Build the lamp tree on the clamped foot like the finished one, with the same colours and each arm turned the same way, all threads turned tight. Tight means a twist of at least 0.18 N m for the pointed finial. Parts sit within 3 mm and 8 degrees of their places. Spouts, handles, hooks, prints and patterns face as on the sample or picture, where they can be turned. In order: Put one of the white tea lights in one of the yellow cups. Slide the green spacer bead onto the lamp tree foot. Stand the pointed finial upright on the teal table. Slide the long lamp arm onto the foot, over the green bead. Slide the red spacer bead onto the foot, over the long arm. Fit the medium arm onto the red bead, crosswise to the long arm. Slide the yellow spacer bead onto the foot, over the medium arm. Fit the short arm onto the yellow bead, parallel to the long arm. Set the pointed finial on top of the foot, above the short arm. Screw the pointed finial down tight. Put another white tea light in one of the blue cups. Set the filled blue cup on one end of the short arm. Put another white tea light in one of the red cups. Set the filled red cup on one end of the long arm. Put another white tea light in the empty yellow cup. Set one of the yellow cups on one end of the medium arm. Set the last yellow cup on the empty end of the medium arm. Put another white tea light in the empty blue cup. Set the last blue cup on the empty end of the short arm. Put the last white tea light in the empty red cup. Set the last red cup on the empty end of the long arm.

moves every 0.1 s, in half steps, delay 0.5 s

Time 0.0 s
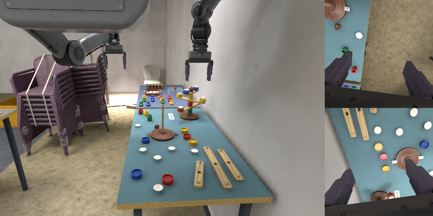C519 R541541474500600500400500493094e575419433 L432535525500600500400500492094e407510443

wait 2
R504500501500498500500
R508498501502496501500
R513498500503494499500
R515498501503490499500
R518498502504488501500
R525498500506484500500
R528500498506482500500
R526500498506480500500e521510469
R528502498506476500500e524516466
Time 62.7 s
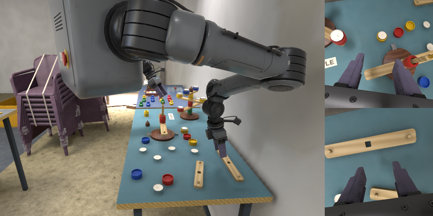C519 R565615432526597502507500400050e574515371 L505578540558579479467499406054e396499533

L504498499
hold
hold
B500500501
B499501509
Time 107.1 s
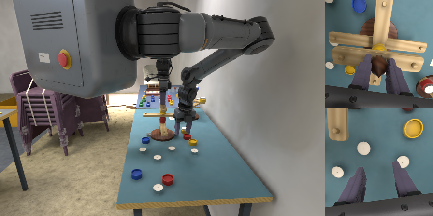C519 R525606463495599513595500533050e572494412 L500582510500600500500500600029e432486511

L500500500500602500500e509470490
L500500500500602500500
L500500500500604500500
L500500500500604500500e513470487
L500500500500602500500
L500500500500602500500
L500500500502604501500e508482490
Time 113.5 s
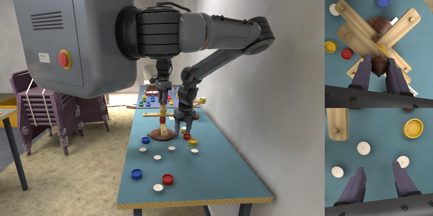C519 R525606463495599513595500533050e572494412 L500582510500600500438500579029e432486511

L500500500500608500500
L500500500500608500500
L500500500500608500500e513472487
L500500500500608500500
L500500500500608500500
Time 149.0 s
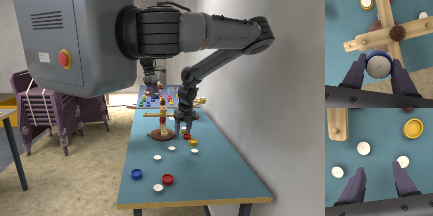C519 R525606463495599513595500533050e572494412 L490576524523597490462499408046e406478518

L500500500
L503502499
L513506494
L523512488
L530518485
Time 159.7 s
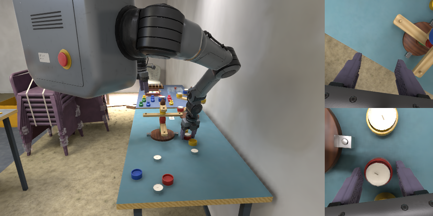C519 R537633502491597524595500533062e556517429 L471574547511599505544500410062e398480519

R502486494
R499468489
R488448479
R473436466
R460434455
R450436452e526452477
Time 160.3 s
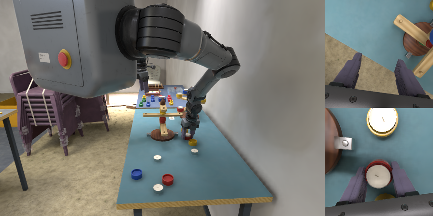C519 R537632502491597524595500533046e556517430 L471574547511599505544500410062e398480519

R445438451
R443440450
R441444447
R440450445
R438470444
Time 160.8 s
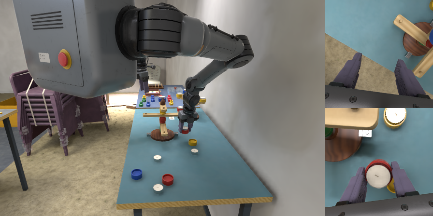C519 R530617493492597525595500533046e564507424 L471574547511599505544499410062e398480519

R439494447e497496510
R452510459
R470516476
R487512487
hold
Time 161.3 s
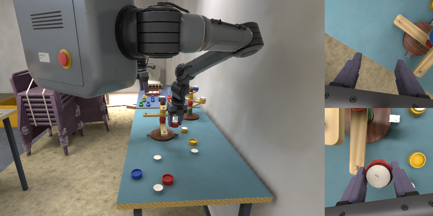C519 R514601479492597525595500533046e568497419 L471574547511599505544499410062e398480519

R500500500
hold
R499500502
R496506513
R492512525
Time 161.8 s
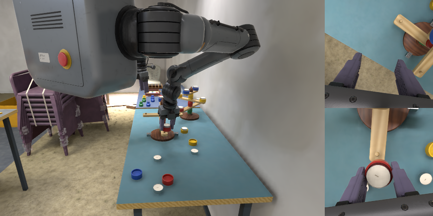C519 R505603471491597524595500533046e567499421 L471574547511599505544500410062e398480519

R488516532
R488518532
R494518519502500501500
R498516508
R502514501
R500512500
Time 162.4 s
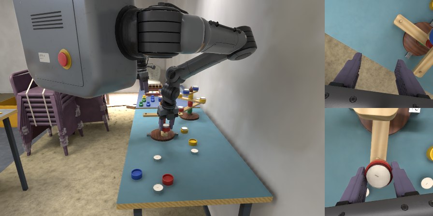C519 R504605474491597524595500533046e565500423 L471574547511599505544500410062e398480519

R501510498
R501514498
R500516500
R500516500
R500514500
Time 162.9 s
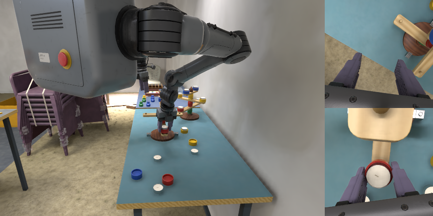C519 R502609478491596525595500533046e562503426 L471574547511599505544500410062e398480519

hold
hold
R501506498
R501500498
R501498498
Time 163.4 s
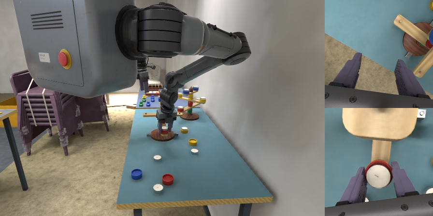C519 R502611478491596525594500533046e562504426 L471574547511599505544500410062e398480519

hold
hold
R500498500498500499516
hold
hold
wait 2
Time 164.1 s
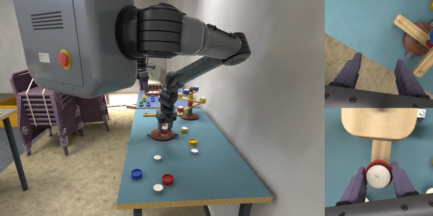C519 R502611478491596525595500533046e562504426 L471574547511599505544500410062e398480519

hold
hold
hold
R506496483
R511488466
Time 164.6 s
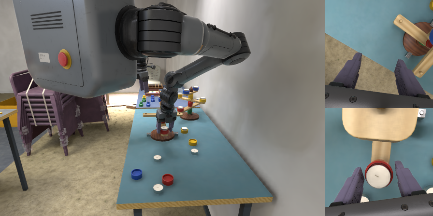C519 R502611478491597525595500533062e562504426 L471574547511599505544500410062e398480519

R519484454
R527486450498500499491
R553506460492500498500
R581528478485500495500e516490476
R595540487481500494500
R594542488481500494500
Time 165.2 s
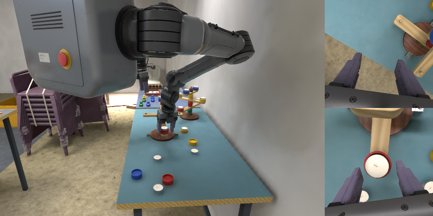C519 R504609473491597525595500533062e564503424 L471574547511599505544500410062e398480519

R593542486481500494500e507518485
R587538486482500492500e504526489 Le503492499
R566530490487500494500
R544520495490500497500
R522510497
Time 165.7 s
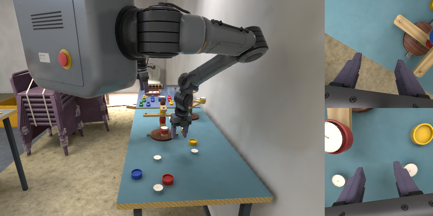C519 R523614465495599513595500533053e570501416 L471574547511599505544500410062e398480519

R506502500
hold
hold
R500516500
R498534499
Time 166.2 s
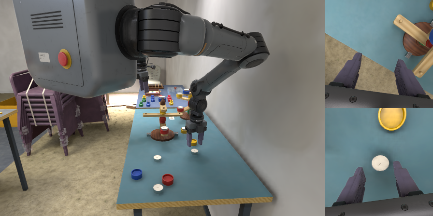C519 R542622463500600500595500533053e571505413 L471574547511599505544500410062e398479519

R498542499
R499536502501500498481e493528502
R502524501e497522497
R500512500500500500500
hold
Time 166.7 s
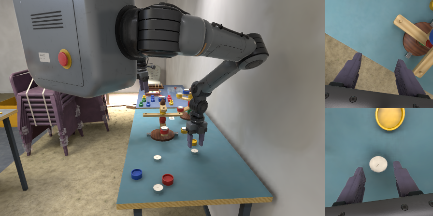C519 R542625462500600500595500533053e571506414 L471574547511599505544500410062e398479519

hold
hold
hold
R500500500500500500496
hold
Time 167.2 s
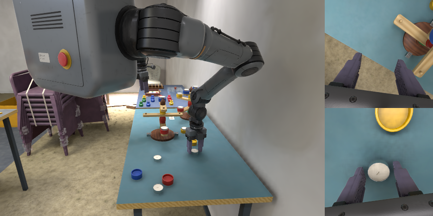C519 R542632462500600500595500533045e569512415 L471574547511599505544500410062e398479519

hold
R500482500
R501462504
R505442523
R506432546
R509452570
R510484581
R506508565
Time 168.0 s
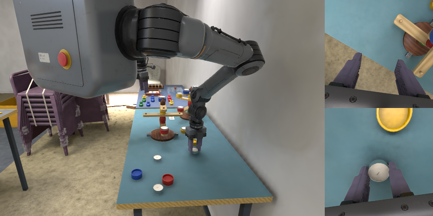C519 R541629463500600500595500533037e569512414 L471574547511599505544500410062e398479519

R503516543
R502512520
R503504505
hold
hold
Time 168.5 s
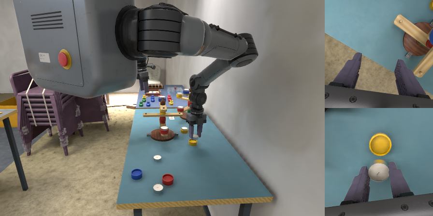C519 R544618478500600500595500533037e566505421 L471574547511599505544500410062e398479519

R498510508
R495522515498500499500
R493528517
R496526513
R498520506
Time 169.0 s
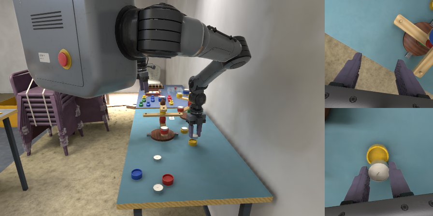C519 R544621482500600500595500533037e562508425 L471574547511599505544500410062e398479519

R500514500
R502510501
R500508500
hold
hold
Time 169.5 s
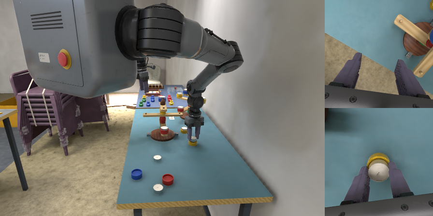C519 R543626486500600499594500533037e558512429 L471574547511599505544500410062e398479519

R500500500498500499525
hold
hold
hold
hold
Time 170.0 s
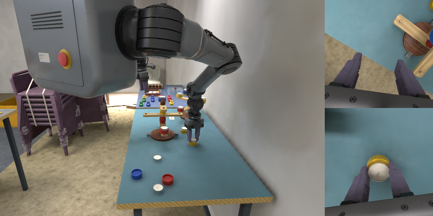C519 R543629486501600499595500533037e557513429 L471574547511599505544500410062e398479519

hold
hold
hold
R500506500510500503500
R500510500521500507500
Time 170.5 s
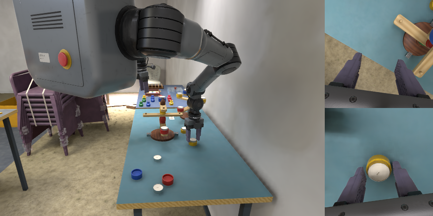C519 R543629486501600498595500533058e556513430 L471574547511599505544500410062e398479519

R501510496522500509500
R500510500522500509500
R499510504525500508500
R499510502523500507469
R500508500
R499506502504500501500
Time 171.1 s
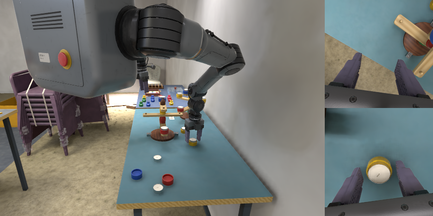C519 R543630486498600506595500533062e560514426 L471574547511599505544500410062e398479519

hold
hold
hold
hold
hold
